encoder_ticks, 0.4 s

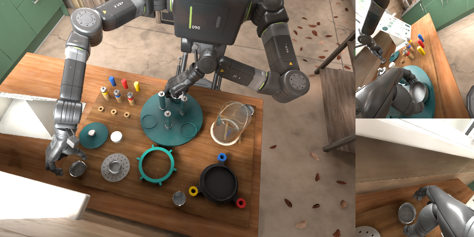R joints 104 34 -116 49 79 -47 77, 748 -374 60, 20 21 -96, 71 -70 0, 75, tips 15 2 124, 24 92 126, 6 92 125, -10 40 66, -21 39 60. L joints 83 23 -81 122 61 -67 32, 363 -69 59, 0 -1 -100, -39 92 -1, 52, tips 15 -13 124, 23 -80 126, 6 -79 125, -10 -43 56, -22 -41 51. Torso joints 207. Base. Camera 828 25 755, -44 -8 -89, -21 98 1
3232,2438,730,2608,2942,1517,2924,75,15,2,124,24,92,126,6,92,125,-10,40,66,-21,39,60,2989,2314,1129,3431,2745,1286,2408,52,15,-13,124,23,-80,126,6,-79,125,-10,-43,56,-22,-41,51,207,0,0,2048

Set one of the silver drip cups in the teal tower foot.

3232,2437,730,2608,2942,1517,2924,75,15,2,124,24,92,125,6,91,125,-10,40,66,-21,39,60,2975,2318,1123,3431,2733,1298,2407,37,16,-24,124,23,-73,125,6,-73,124,-10,-42,56,-21,-41,52,207,0,0,2048
